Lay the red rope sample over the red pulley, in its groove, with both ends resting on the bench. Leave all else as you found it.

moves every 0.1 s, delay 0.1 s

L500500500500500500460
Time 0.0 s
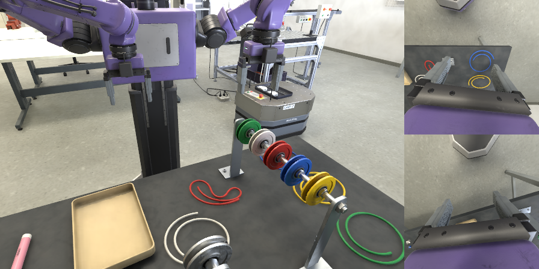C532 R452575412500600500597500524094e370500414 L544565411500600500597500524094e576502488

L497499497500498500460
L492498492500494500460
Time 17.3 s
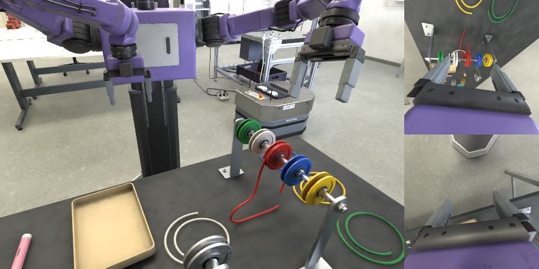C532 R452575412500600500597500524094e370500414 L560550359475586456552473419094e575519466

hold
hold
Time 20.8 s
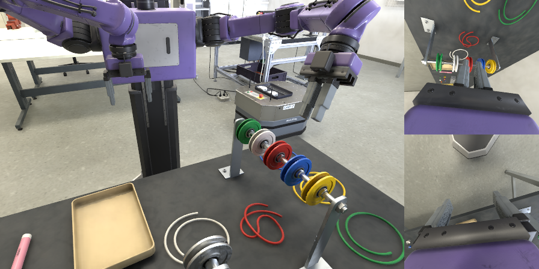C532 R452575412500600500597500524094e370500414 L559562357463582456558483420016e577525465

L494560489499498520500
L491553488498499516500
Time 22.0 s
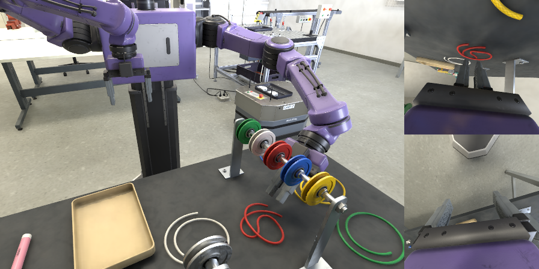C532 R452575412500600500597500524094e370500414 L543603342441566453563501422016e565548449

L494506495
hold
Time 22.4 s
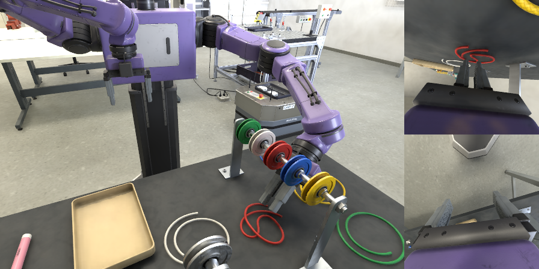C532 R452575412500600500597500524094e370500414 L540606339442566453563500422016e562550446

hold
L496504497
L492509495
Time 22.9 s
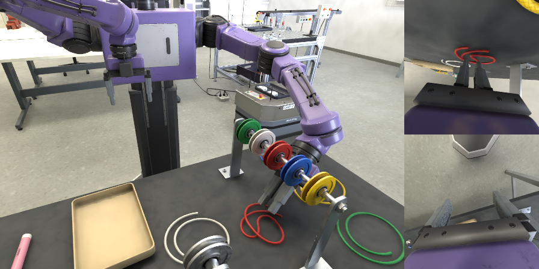C532 R452575412500600500597500524094e370500414 L539607339442566453563500422016e561551445

L491509493
L493508495
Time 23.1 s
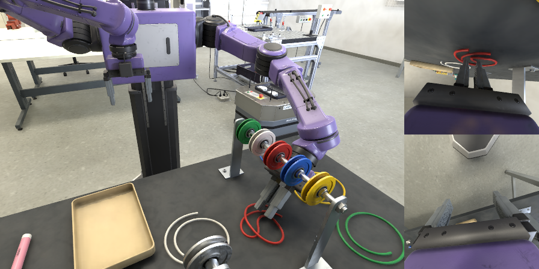C532 R452575412500600500597500524094e370500414 L537609337442566453563500422016e559552444

L495505496
hold
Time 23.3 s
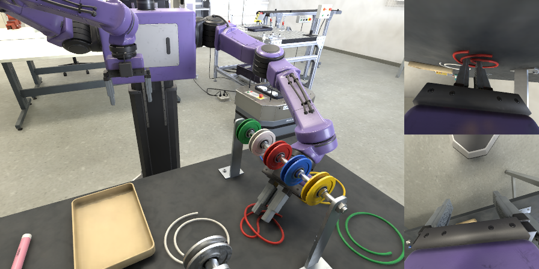C532 R452575412500600500597500524094e370500414 L536610336442566453563500422016e557553442

hold
hold
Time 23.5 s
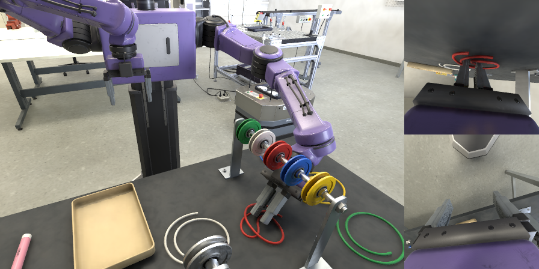C532 R452575412500600500597500524094e370500414 L535611336442566453563500422016e556553442

L500500500500500500484
hold
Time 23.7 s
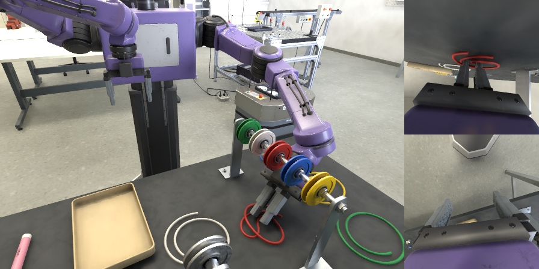C532 R452575412500600500597500524094e370500414 L535611336442566453563500422016e556553442

hold
hold
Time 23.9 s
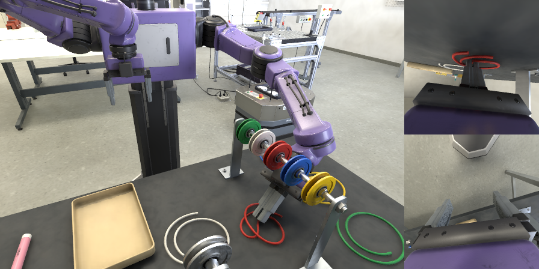C532 R452575412500600500597500524094e370500414 L535611336442566453563500422003e556553442

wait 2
L506494505
L512487509
L518480514
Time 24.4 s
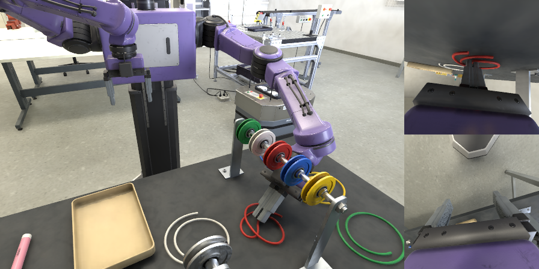C532 R452575412500600500597500524094e370500414 L535611336441566453563500422003e556553442

L520477516
L520476517499501500500e524490520
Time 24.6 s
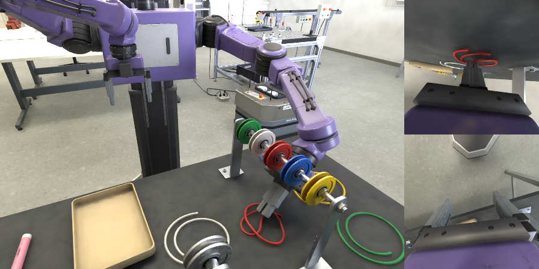C532 R452575412500600500597500524094e370500414 L538608338442566453563500422003e560551445

L520475516
L522472515498503499500
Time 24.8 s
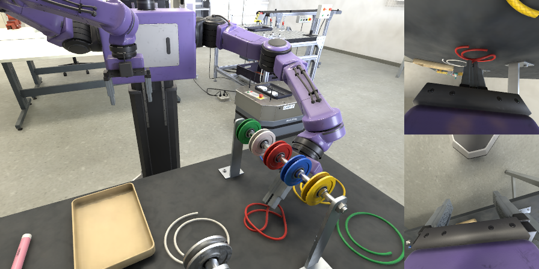C532 R452575412500600500597500524094e370500414 L541605340442566453563500422003e564549448

L524468515496505498500
L527461516494507496500
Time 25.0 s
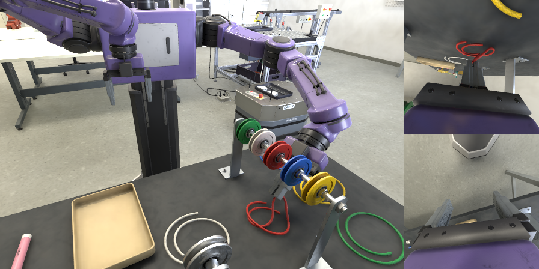C532 R452575412500600500597500524094e370500414 L545600343442566453562499422003e568547451

L528457516493509496500
L528451515492509495500
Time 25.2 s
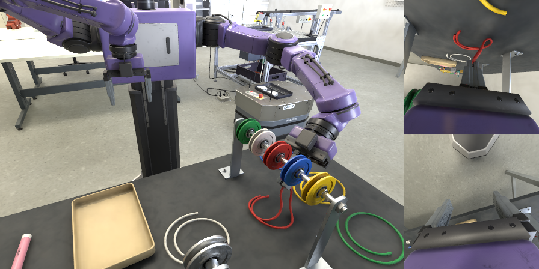C532 R452575412500600500597500524094e370500414 L549594346441566453559495420003e571545454

L524448513491509495500
L517442510491507494500
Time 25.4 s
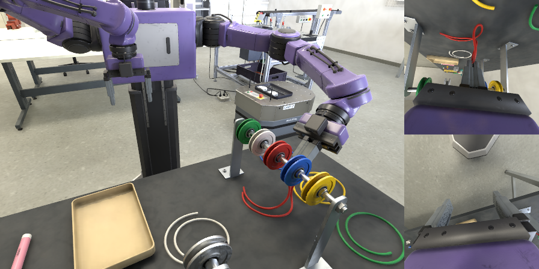C532 R452575412500600500597500524094e370500414 L553588348441565453556491418003e573542457

L510438507491505493500e508479513
L504434504490504492500e506478511
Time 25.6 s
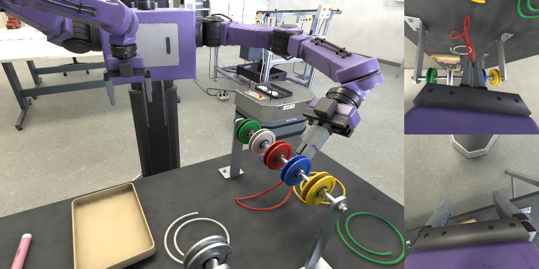C532 R452575412500600500597500524094e370500414 L558577351441564452551483415003e575538460

L501433502489504492500e504480509
L500431501488504493500e502479507
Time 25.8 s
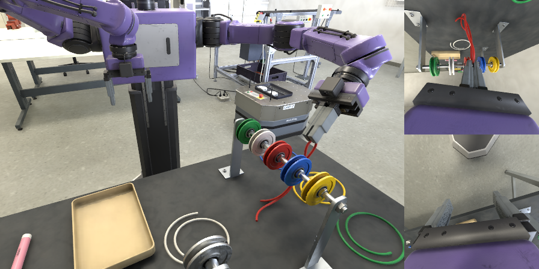C532 R452575412500600500597500524094e370501414 L559569351442564450549479415003e576535462

L499432501488504494500e500479505
L500432501488504494500e498479503
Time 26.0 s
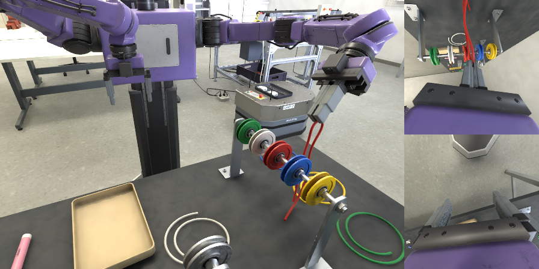C532 R452575412500600500597500524094e370500414 L559557352444564448545471416003e577531463

L499432501487503494500e498479501
L496434499488503495500e495481498
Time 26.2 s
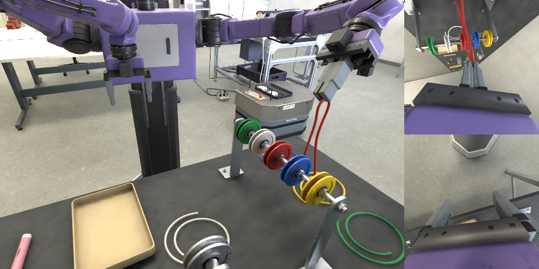C532 R452575412500600500597500524094e370500414 L559543352445562444541461418003e576527464

L492439498490503496500
L486445495493502498500
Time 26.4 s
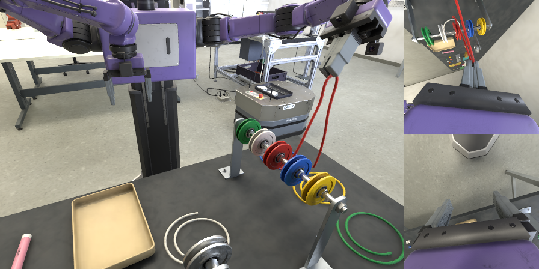C532 R452575412500600500597500524094e370500414 L559532352446559440538454420003e576524464

L482451492495501499500
L480460491
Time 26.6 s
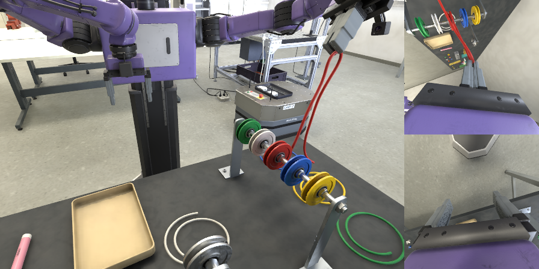C532 R452575412500600500597500524094e370500414 L557522351446557438536450422003e574521463

L482469492
L489481495
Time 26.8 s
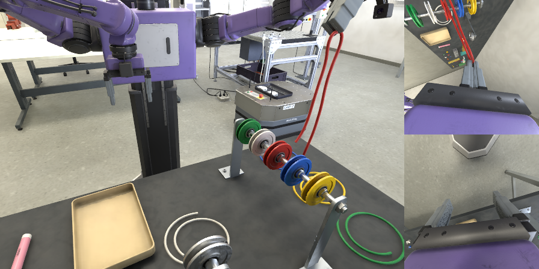C532 R452575412500600500597500524094e370500414 L554514350446556437536448422003e571517460

L495491498500500500500
hold
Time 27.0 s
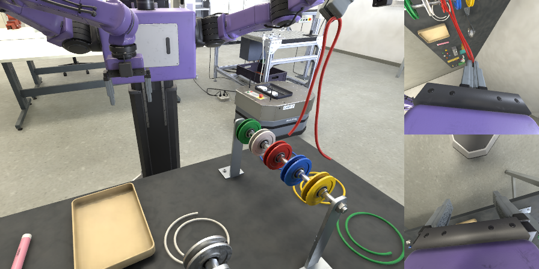C532 R452575412500600500597500524094e370500414 L551510349446556437536448423003e569515458

hold
hold
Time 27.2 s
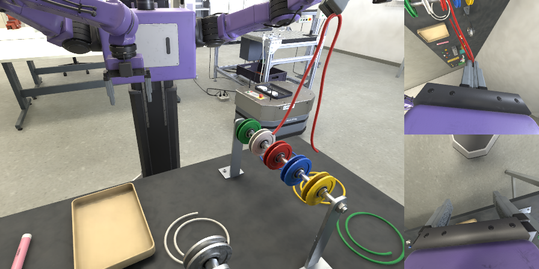C532 R452575412500600500597500524094e370500414 L551509349446556437536448423003e569515458

hold
hold
